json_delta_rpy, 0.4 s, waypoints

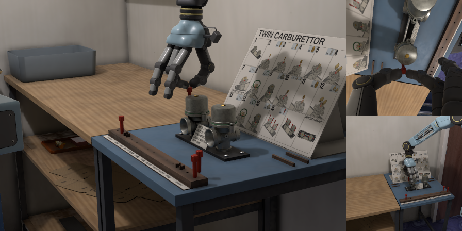R 775 204 937, -7 0 -100, -100 -3 7, 7, tips 0 -17 158, 30 94 176, 0 13 161, -30 94 176. Base. Camera -172 -953 1232, 59 77 -24, 79 -62 -3

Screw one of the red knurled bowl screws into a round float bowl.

{"arm": {"position": {"x": -0.2, "y": 0.1, "z": -2.8}, "grip": 0.00, "thumb": {"thumb_x": 0.0, "thumb_y": 13.9, "thumb_z": -8.5}, "index": {"index_x": 0.0, "index_y": 1.1, "index_z": -0.1}, "middle": {"middle_x": 0.0, "middle_y": -21.6, "middle_z": -13.1}, "ring": {"ring_x": 0.0, "ring_y": 1.0, "ring_z": 0.0}}, "base": {"forward": -0.7, "left": 0.0, "turn_left": 0.0}}
